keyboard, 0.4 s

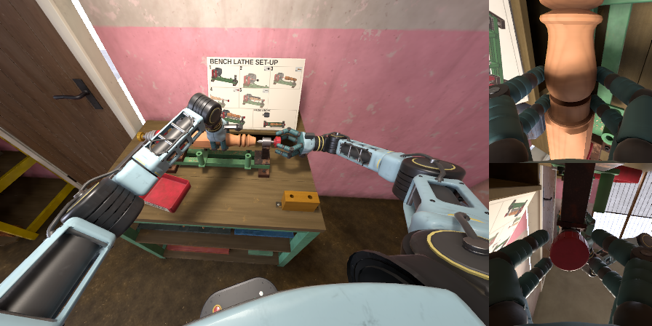R 135 440 483, -100 1 6, -5 14 -99, 44, tips 18 -30 130, 19 30 131, -19 30 131, -19 -30 131. L -89 433 494, 8 88 46, -5 47 -88, 46, tips 19 31 130, 19 -31 131, -19 -29 131, -19 28 130. Base. Head -16 49. Camera 586, 0 76 65, 100 0 0

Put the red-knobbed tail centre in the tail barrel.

R> i47 q1 l3 L> x15
